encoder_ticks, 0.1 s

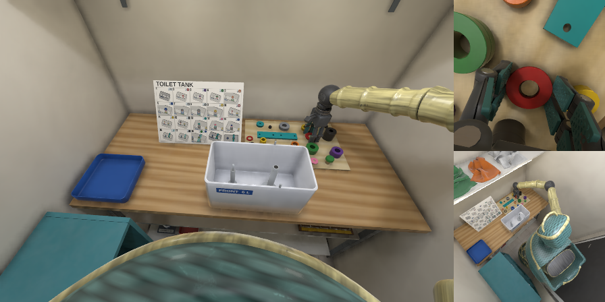R joints 100 29 54 73 109 64 -75, 906 -221 32, 0 -1 -100, 93 37 0, 56. Torso joints 677. Base. Camera 126 19 703, 63 17 -75, 26 -97 0
3186,2380,2663,2879,3283,2777,1198,56,677,0,0,2048

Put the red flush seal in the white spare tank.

3210,2387,2667,2893,3289,2795,1207,45,678,0,0,2048
